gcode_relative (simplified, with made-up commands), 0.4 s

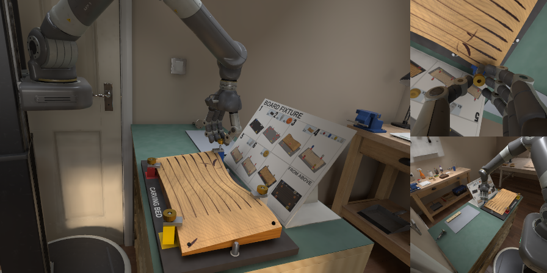R 563 -304 129, 0 0 -100, -24 97 0, 24, tips 0 -24 176, 30 21 178, 0 24 178, -30 19 177. Base. Camera 71 -995 407, 49 81 -32, 87 -49 9

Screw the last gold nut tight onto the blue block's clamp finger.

G91 G1 X-0.4 Y-0.7 Z-8.3 A0.0 B0.0 C0.0 S9.3
